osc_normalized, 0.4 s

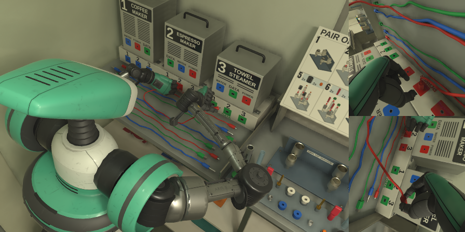R 551 -85 168, 58 -54 -62, 60 79 -13, 2, tips 16 35 125, 16 60 126, 7 45 63, -10 43 56, -22 42 51. L 643 187 73, 88 4 -47, 11 96 27, 13, tips 15 -27 124, 15 -66 125, 6 -43 74, -10 -40 66, -22 -40 59. Base. Camera -245 -467 983, 58 41 -71, 61 -79 4

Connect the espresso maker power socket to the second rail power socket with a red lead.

[0.000, 0.000, 0.000, 0.000, 0.000, 0.000, 1.00, 0.000, 0.000, 0.000, 0.000, 0.000, 0.000, 0.000, 0.000, 0.000, 0.000, 0.000, 0.000, 0.000, 0.000, 0.000, -0.236, 0.026, 0.232, -0.003, 0.013, 0.329, 0.73, 0.000, 0.000, 0.000, 0.000, 0.000, 0.000, 0.000, 0.000, 0.000, 0.000, 0.000, 0.000, 0.000, 0.000, 0.000, 0.000, 0.000, 0.000]
